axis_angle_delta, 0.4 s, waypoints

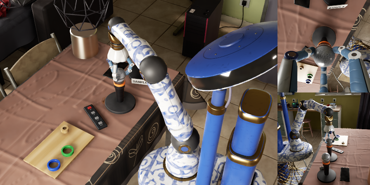R 442 -208 935, 1 0 -100, -93 36 -1, 53, tips 0 -34 146, 30 18 146, -30 17 146. Base. Camera -189 1031 2109, 29 -67 -68, -92 -40 0

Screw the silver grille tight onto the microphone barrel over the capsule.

position: 0.0 0.0 -0.1; rotation: -0.03 0.01 1.00 1.2; gripper: 5.4; thumb: 0.0 -0.1 0.0; index: 0.1 0.0 0.0; middle: -0.1 0.1 0.0
base: 0.0 0.0 0.0
